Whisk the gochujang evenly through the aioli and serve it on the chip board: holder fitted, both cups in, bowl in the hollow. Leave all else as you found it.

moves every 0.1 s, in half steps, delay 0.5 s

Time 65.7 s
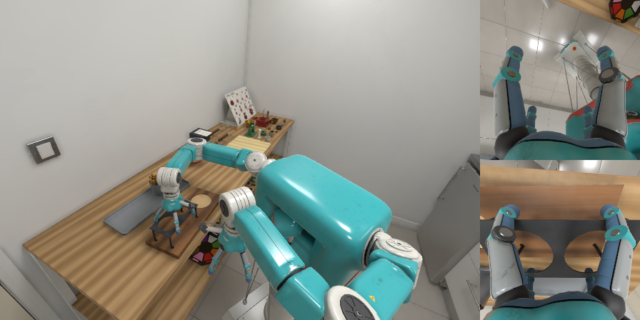C532 R443670407500600499407499462126t500424620i576500620m500575620r425500620e454626478 L503639345500600501442499581126t500573623i573500623m500427623r427500623e545597288

hold
hold
hold
hold
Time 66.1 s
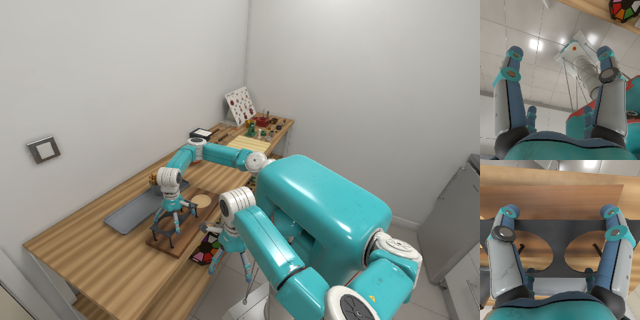C532 R443670407500600499407499462126t500424620i576500620m500575620r425500620e454626478 L503639345500600501442499581126t500573623i573500623m500427623r427500623e545597288

hold
hold
hold
hold
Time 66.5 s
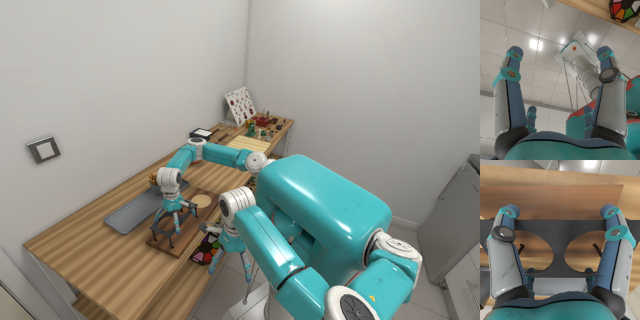C532 R443670407500600499407499462126t500424620i576500620m500575620r425500620e454626478 L503639345500600501442499581126t500573623i573500623m500427623r427500623e545597288

hold
hold
hold
hold
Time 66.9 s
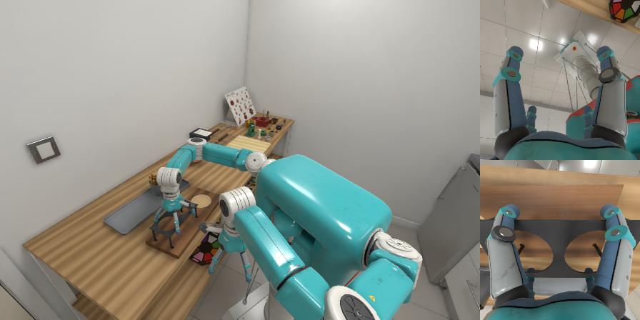C532 R443670407500600499407499462126t500424620i576500620m500575620r425500620e454626478 L503639345500600501442499581126t500573623i573500623m500427623r427500623e545597288

hold
hold
hold
hold
